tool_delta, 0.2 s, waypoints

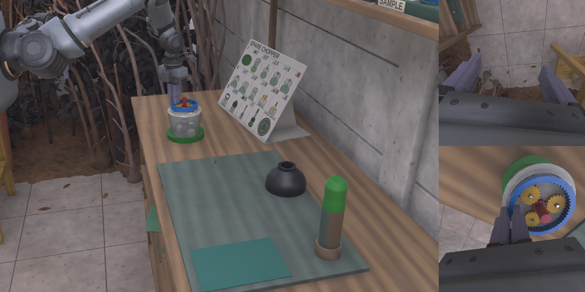R -159 587 1545, 0 100 -1, 82 -1 -58, 8. L -667 576 1791, 0 100 0, -100 0 3, 94. Base. Camera 716, 0 45 89, 100 0 0

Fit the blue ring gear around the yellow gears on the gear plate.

R500500502500500500492 L500500500 B500500500
